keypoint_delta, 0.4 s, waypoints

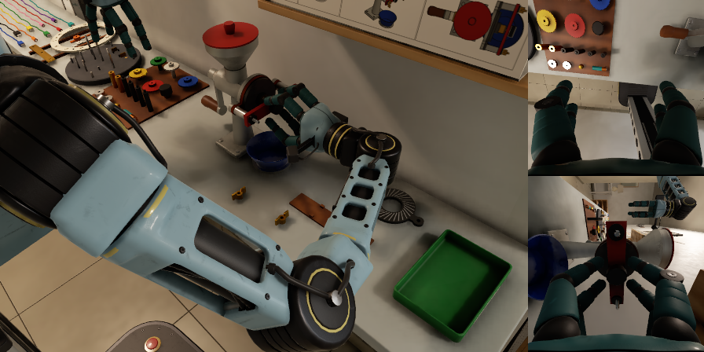R -10 447 652, -69 0 72, 0 -100 0, 30, tips 19 -23 131, 19 23 131, -19 23 131, -19 -23 131. L -334 373 831, 0 100 0, 76 0 -65, 112, tips 19 66 131, 19 -66 131, -19 -66 131, -19 66 131. Base. Camera 595, -6 69 72, 100 8 0

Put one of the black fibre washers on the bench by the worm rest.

R493499507501496501501505500 L500500500500500500500500500 B500500500
